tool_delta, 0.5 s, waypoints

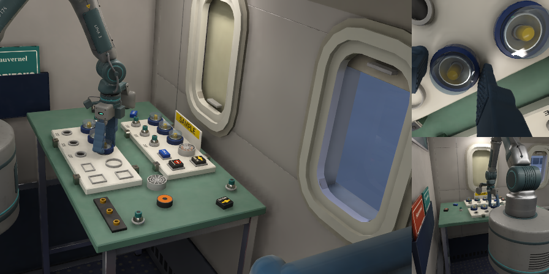R -248 715 1473, 0 100 0, 31 1 95, 63. Base. Camera 755, 4 41 91, 100 -9 0

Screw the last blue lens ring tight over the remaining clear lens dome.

R529480500500500365500 B500500500
